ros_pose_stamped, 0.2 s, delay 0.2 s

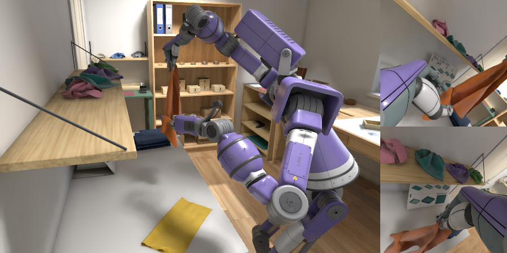R 526 -47 1312, 0 0 -100, 91 -42 0, 0, tips 14 46 125, 22 52 126, 4 50 126, -12 46 122. L 456 86 1141, 16 -97 -21, -99 -16 0, 30, tips 15 -24 124, 21 -69 126, 4 -69 126, -12 -70 122. Base. Camera 324 1064 1460, 10 -94 -33, -99 -12 2
right_pose: {position: {x: 0.5264, y: -0.0470, z: 1.3124}, orientation: {x: 0.842, y: 0.539, z: -0.001, w: 0.001}}
right_gripper: {position: 0.0000}
right_thumb: {thumb_x: 0.0140, thumb_y: 0.0457, thumb_z: 0.1247}
right_index: {index_x: 0.0219, index_y: 0.0515, index_z: 0.1261}
right_middle: {middle_x: 0.0037, middle_y: 0.0503, middle_z: 0.1259}
right_ring: {ring_x: -0.0120, ring_y: 0.0464, ring_z: 0.1218}
left_pose: {position: {x: 0.4558, y: 0.0859, z: 1.1407}, orientation: {x: 0.592, y: -0.502, z: 0.481, w: 0.407}}
left_gripper: {position: 0.0297}
left_thumb: {thumb_x: 0.0148, thumb_y: -0.0244, thumb_z: 0.1243}
left_index: {index_x: 0.0210, index_y: -0.0693, index_z: 0.1255}
left_middle: {middle_x: 0.0040, middle_y: -0.0690, middle_z: 0.1256}
left_ring: {ring_x: -0.0124, ring_y: -0.0700, ring_z: 0.1218}
base: {forward: 0.0000, left: 0.0000, turn_left: 0.000}

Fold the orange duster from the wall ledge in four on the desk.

right_pose: {position: {x: 0.5264, y: -0.0470, z: 1.3125}, orientation: {x: 0.843, y: 0.538, z: -0.001, w: 0.001}}
right_gripper: {position: 0.0001}
right_thumb: {thumb_x: 0.0192, thumb_y: 0.0816, thumb_z: 0.1057}
right_index: {index_x: 0.0184, index_y: 0.0271, index_z: 0.1139}
right_middle: {middle_x: 0.0049, middle_y: 0.0384, middle_z: 0.1192}
right_ring: {ring_x: -0.0125, ring_y: 0.0472, ring_z: 0.1216}
left_pose: {position: {x: 0.4614, y: 0.0750, z: 1.1387}, orientation: {x: 0.592, y: -0.502, z: 0.481, w: 0.407}}
left_gripper: {position: 0.0299}
left_thumb: {thumb_x: 0.0145, thumb_y: -0.0245, thumb_z: 0.1249}
left_middle: {middle_x: 0.0041, middle_y: -0.0689, middle_z: 0.1257}
left_ring: {ring_x: -0.0125, ring_y: -0.0699, ring_z: 0.1218}
